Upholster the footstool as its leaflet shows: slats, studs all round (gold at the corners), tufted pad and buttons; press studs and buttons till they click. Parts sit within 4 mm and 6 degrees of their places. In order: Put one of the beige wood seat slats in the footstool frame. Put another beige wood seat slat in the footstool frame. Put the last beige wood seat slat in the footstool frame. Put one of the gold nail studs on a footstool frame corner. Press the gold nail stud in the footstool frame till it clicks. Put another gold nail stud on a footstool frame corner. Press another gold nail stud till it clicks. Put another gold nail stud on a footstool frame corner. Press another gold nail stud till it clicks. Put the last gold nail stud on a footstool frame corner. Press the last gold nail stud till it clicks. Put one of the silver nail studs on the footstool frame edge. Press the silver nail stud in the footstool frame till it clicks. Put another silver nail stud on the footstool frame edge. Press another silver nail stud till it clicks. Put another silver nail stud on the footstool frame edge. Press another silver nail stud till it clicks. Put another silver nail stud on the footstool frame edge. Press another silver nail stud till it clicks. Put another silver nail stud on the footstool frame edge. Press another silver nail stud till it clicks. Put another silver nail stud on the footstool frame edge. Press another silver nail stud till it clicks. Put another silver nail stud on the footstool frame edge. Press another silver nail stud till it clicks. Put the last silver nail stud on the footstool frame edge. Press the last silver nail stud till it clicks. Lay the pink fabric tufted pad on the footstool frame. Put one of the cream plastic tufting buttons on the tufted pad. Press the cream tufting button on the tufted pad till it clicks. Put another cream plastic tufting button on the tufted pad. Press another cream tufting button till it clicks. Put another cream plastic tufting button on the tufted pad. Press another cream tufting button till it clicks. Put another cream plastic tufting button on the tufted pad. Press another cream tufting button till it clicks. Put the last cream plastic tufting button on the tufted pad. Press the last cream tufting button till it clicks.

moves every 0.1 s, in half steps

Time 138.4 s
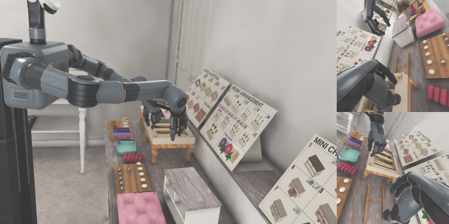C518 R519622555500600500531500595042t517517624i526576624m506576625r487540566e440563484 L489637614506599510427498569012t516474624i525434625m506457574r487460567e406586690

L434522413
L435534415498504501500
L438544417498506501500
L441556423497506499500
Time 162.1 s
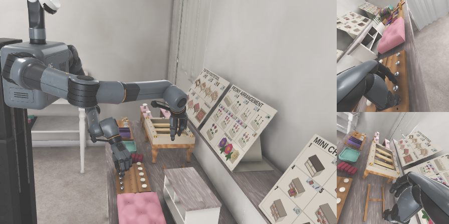C518 R519622555500600500531500595042t517517624i526576624m506576625r487540566e440563484 L462678564508599506433501574013t517474623i525433625m506456575r487459567e401622658

hold
Lt500499501i500503500
Lt500497501i499505500
Lt500496500i499506500
Lt500494500i499506500
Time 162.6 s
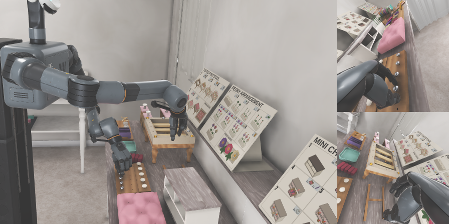C518 R519622555500600500531500595042t517517624i526576624m506576625r487540566e440563484 L462678564508600506433501574008t517471624i525437625m506456575r487459567e401622658

Lt500494500i499506500
Li499507500
Lt500499499i499504499
Lt501496498i500506497r500500499
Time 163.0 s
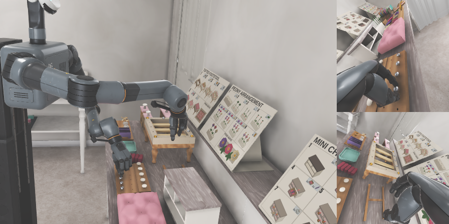C518 R519622555500600500531500595042t517517624i526576624m506576625r487540566e440563484 L462678564508600506433501574004t516468624i525441626m506456575r487459567e401622658

Lt501491497i499510496m500500497r500500497
Lt501489497i499512496
L500498500i499511496m500500497r500500497
L500484500t502490497m500500497r500500497e512494505
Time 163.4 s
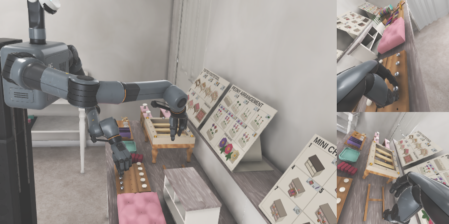C518 R519622555500600500531500595042t517517624i526576624m506576625r487540566e440563484 L462678564508600506433500574001t515467623i525441625m506456572r487459563e401622658

L502466504m500500497r500500497
L515450510m500500497r500500497
L533442519500498500500
L554442530501496502500t503490497m500500497r500499497
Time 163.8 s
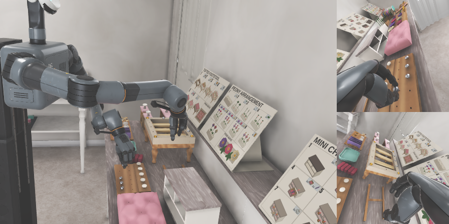C518 R519622555500600500531500595042t517517624i526576624m506576625r487540566e440563484 L465668566508599506432501574001t515467623i524442625m506456568r487459560e405619661

L573446540501494502500
L581450546500494500500
L582452547500494500500m500500497r500499498
L582450547500494500500
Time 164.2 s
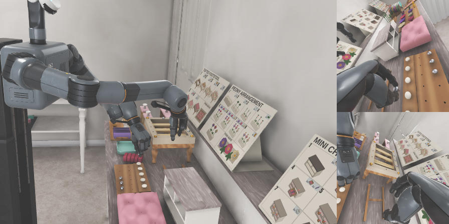C518 R519622555500600500531500595042t517517624i526576624m506576625r487540566e440563484 L484656577507600507429500570001t515467623i524442625m506456565r487458557e413613665

L581448546500494500500
L581450546502494499500
L582450547502494499500
L582452547500494500500t504490498m500499500
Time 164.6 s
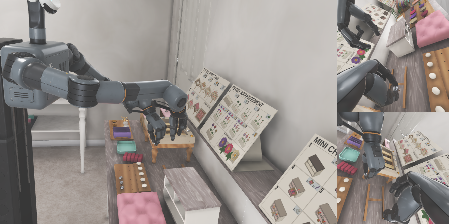C518 R519622555500600500531500595042t517517624i526576624m506576625r487540566e440563484 L501645587507599508426500567001t515467623i524442625m506456564r486458556e421605667

L579452551500494500500
L573458561499492498500
L565466572499492498500
L555474577500494500500
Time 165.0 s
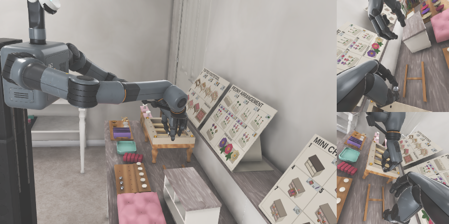C518 R519622555500600500531500595042t517517624i526576624m506576625r487540566e440563484 L516637601506600507423500563002t516467623i524442625m506455564r486458556e426598669

L542484575500496500500
L527500556502496499500
L514512531
L507512512t503491498i499509497
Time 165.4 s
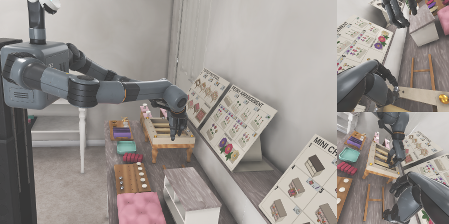C518 R519622555500600500531500595042t517517624i526576624m506576625r487540566e440563484 L522637611506599508421500562002t516467623i524442625m506455564r486458556e426595672

Lt503494498i499506498
Lt503495499i500505499m500500501r500500501
Lm500501502r500500502
Lt502495499m500501503r500501503
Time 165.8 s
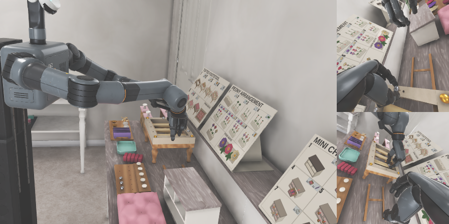C518 R519622555500600500531500595042t517517624i526576624m506576625r487540566e440563484 L522637611506599508421500562003t518468624i525441626m506456565r487458558e426596672

L500506496505500502500i499506498
L502512492510500502500
L503514494507500501500
L501516497t501494498
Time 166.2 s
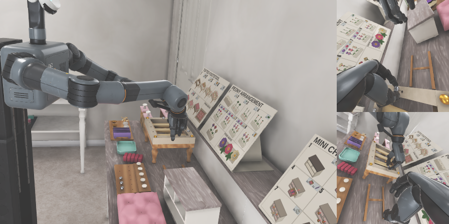C518 R519622555500600500531500595042t517517624i526576624m506576625r487540566e440563484 L522640610505599513421496562003t518468624i525441625m506456567r487459560e428596670

L498516501i500507497
L498514501r500500499
L500512500m500500499
L500510500r500499499
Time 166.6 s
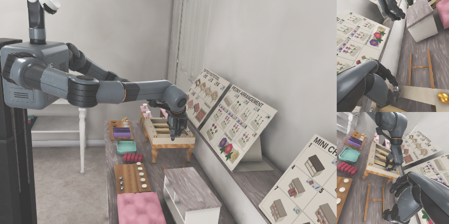C518 R519622555500600500531500595042t517517624i526576624m506576625r487540566e440563484 L522643610505599513421496562003t517468623i525442625m506456566r487459559e427597670

L499506498t501493498
hold
Li499507498m500499499r500500499
L500500500
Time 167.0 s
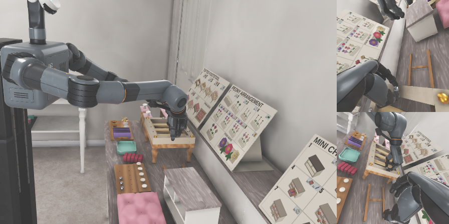C518 R519622555500600500531500595042t517517624i526576624m506576625r487540566e440563484 L522643610505599513421496562003t517468623i525441625m506455565r487458558e427597670

Lt501494499i499506498m500500499
L500502500t501498500i500502499m500501500
Lt500501500i500499500m500501501r500500501
Lt500501500
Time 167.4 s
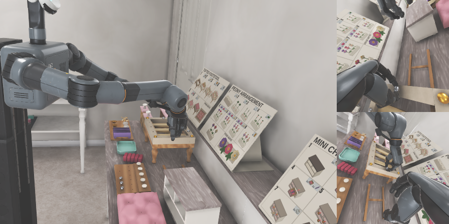C518 R519622555500600500531500595042t517517624i526576624m506576625r487540566e440563484 L522644610505599513421496562004t516469623i525440625m506456565r487458558e427597670

L500498500t500502500i500498500
L500486500t500503500i500498500e503488505
L496474502t500505500i500494500m500500501r500500501
L487480514t500503500m500500505r500501504
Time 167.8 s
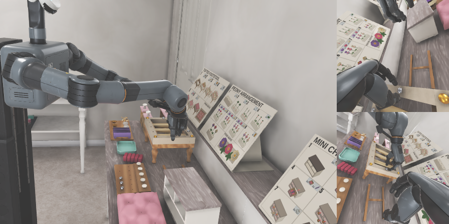C518 R519622555500600500531500595042t517517624i526576624m506576625r487540566e440563484 L522640611506599513421496562010t516473623i525436625m506456566r487458559e427595671

L478494523t500502500m500500506r500502506
L480502522i500498500m500500506r500501506
L488506515m500500504r500501504
L494516506t501501500m500500503
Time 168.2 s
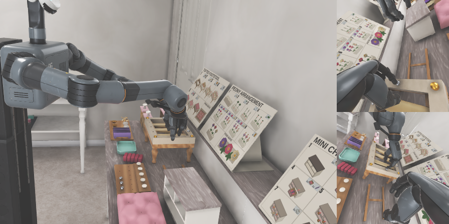C518 R519622555500600500531500595042t517517624i526576624m506576625r487540566e440563484 L518641615506599513421497562012t516473623i525433625m506456573r487460566e423595675

L498522501r500500501
L500526500r500500501
L498530501
hold
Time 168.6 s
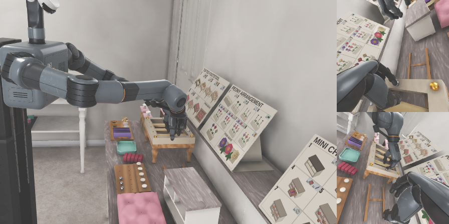C518 R518622555500600500531500595042t517517624i526576624m506576625r487540566e440563484 L518643614507599512421498562011t517474623i525438624m506456575r487460567e423596674

L497526504i501495501
Li501493502
hold
L496522505i501491503
L497506504i501490503
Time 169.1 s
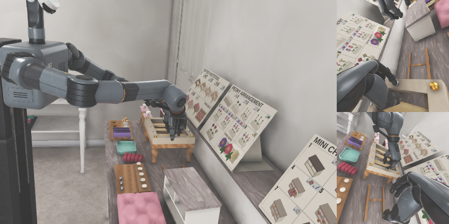C518 R518622555500600500531500595042t517517624i526576624m506576625r487540566e440563484 L518643614507599512421498562011t517474623i525437623m506456575r487460567e423596674

L496490500i501490503
L481478481502502504500i501491502
L460470455500504500500
L441484436500504500500i500503499
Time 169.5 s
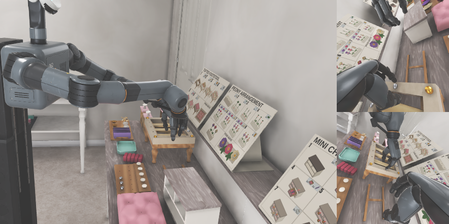C518 R519622555500600500531500595042t517517624i526576624m506576625r487540566e440563484 L514639610506599512422497563016t517474623i526427626m506456575r487460567e422596675

L431502426498506501500i500506499
L429518422498506501500
L430530424498506501500
L434538426498506501500
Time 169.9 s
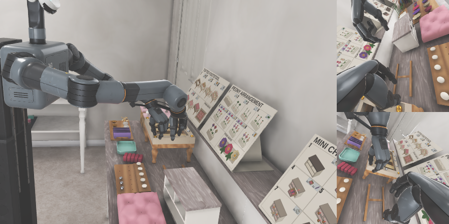C518 R519622555500600500531500595042t517517624i526576624m506576625r487540566e440563484 L499642594506599511425497566013t517474623i525433625m506456575r487460567e420602672

L435544428498506501500
L436546430497506499500
L436548430497506499500
L437548432497506499500
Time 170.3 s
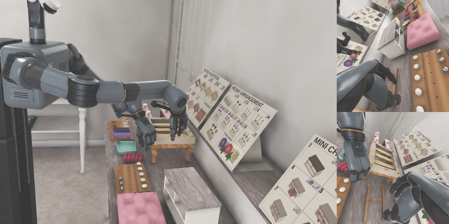C518 R519622555500600500531500595042t517517624i526576624m506576625r487540566e440563484 L486652578507599509428499569013t517474623i525433625m506456575r487460567e416610666

L437550432498506501500
L436548430498506501500
L436548430497506499500
L440546434497506499500e485528463
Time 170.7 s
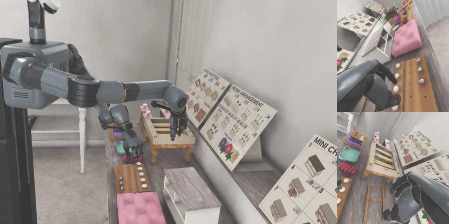C518 R519622555500600500531500595042t517517624i526576624m506576625r487540566e440563484 L472662563507599508431499572013t517474623i525433625m506456575r487460567e412618657

L446544440497506499500
L464538462
L482534483500502500500
L494520494
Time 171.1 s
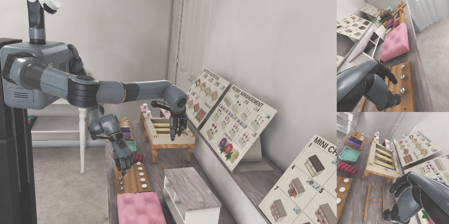C518 R519622555500600500531500595042t517517624i526576624m506576625r487540566e440563484 L464671554508599507433500574013t517474623i525433625m506456575r487460567e409622652

hold
hold
hold
L498510501
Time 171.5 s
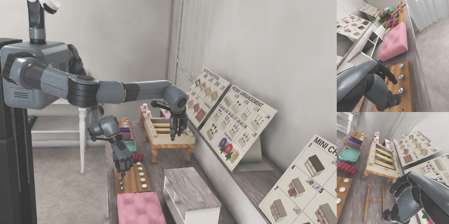C518 R519622555500600500531500595042t517517624i526576624m506576625r487540566e440563484 L464672554508599507433500574013t517474623i525433625m506456575r487460567e409622651

L498520501
L500524500
L500522500
L500518500
